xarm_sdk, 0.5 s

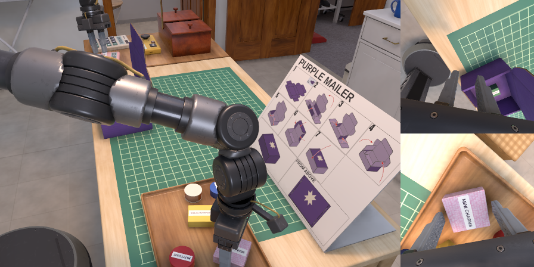R 531 -675 30, -1 0 -100, -80 -60 1, 80. L 535 194 162, 0 -22 -98, 65 -74 17, 29. Base. Camera 259 -1010 624, 41 70 -58, 86 -50 0
right.set_servo_cartesian([531.1, -675.0, 29.8, 179.6, 0.0, -53.1])
right.set_gripper_position(614)
left.set_servo_cartesian([535.1, 193.9, 161.6, 170.4, 8.5, 39.9])
left.set_gripper_position(224)
base.move(0.0, 0.0, 0.0)

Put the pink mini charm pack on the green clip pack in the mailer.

right.set_servo_cartesian([530.6, -674.6, 20.6, 179.7, -0.1, -53.1])
right.set_gripper_position(429)
left.set_servo_cartesian([534.8, 194.2, 161.7, 170.3, 8.5, 39.9])
